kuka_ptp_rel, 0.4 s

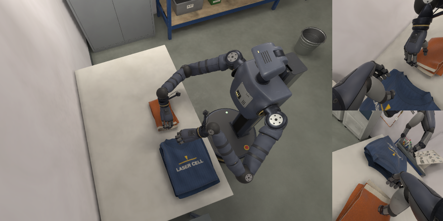R joints 59 26 -45 83 82 -82 -48, 583 -74 877, 12 4 -99, 2 100 4, 64, tips 15 7 124, 21 86 126, 4 86 125, -13 87 122, -28 90 109. L joints 65 35 -49 119 46 -90 45, 543 96 982, 17 -6 -98, -93 31 -18, 39, tips 15 -20 124, 21 -74 125, 4 -74 125, -13 -74 122, -28 -77 109. Torso joints 600. Base. Camera 731 415 2113, -12 -42 -90, -94 35 -4

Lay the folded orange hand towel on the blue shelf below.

R: PTP_REL {A1 1.10, A2 0.26, A3 0.95, A4 0.19, A5 1.53, A6 -1.58, A7 0.89}
R: GRIP(74.1)
R: SET_thumb({thumb_x 0.1, thumb_y -4.9, thumb_z 0.0})
R: SET_index({index_x 0.0, index_y 4.4, index_z 0.0})
R: SET_middle({middle_x -0.1, middle_y 5.3, middle_z 0.0})
R: SET_ring({ring_x 0.0, ring_y 4.3, ring_z 0.0})
R: SET_little({little_x 0.1, little_y 3.5, little_z -1.6})
L: GRIP(39.5)
